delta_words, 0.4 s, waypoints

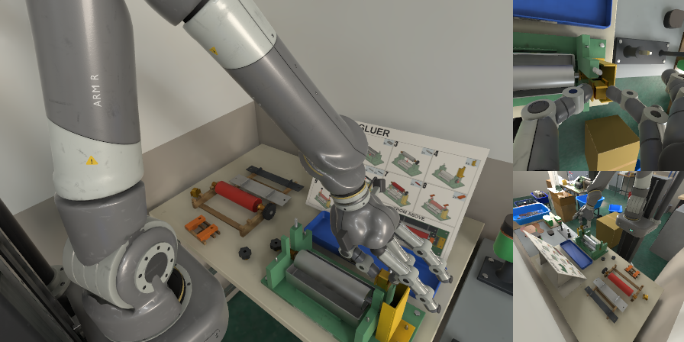R 188 494 367, 35 93 -13, 68 -34 -65, 18, tips 0 -20 176, 30 95 176, 0 21 177, -30 94 176. Base. Camera 1518, -6 55 83, 99 10 0

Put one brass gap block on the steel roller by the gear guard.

R left 1 down 37 away 1 tipnear 1 tipright 2 close 15t500513495m500481492r500501500 B500500500
